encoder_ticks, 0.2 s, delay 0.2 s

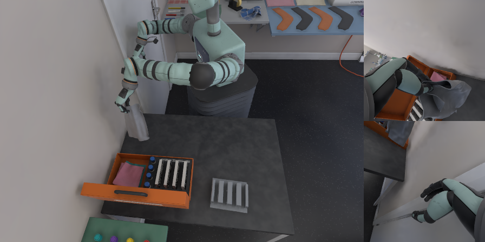R joints 49 61 -19 133 103 -111 74, 426 -184 222, 0 0 -100, 89 46 0, 36, tips 13 15 104, 18 64 105, 3 64 105. L joints 128 64 -108 98 110 -93 120, 571 226 315, 3 1 -100, -83 -55 -3, 0, tips 12 -30 105, 17 -40 105, 3 -37 105. Torso joints 244. Base. Camera 490 881 1010, -15 -58 -80, -93 35 -8
2605,2743,1837,3565,3220,784,2893,36,13,15,104,18,64,105,3,64,105,3499,2773,824,3163,3300,995,3409,0,12,-30,105,17,-40,105,3,-37,105,244,0,0,2048

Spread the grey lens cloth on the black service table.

2606,2743,1837,3565,3220,784,2893,36,13,15,104,18,64,105,3,63,105,3507,2777,859,3242,3296,1020,3374,0,15,-52,95,16,-26,98,4,-30,101,244,0,0,2048
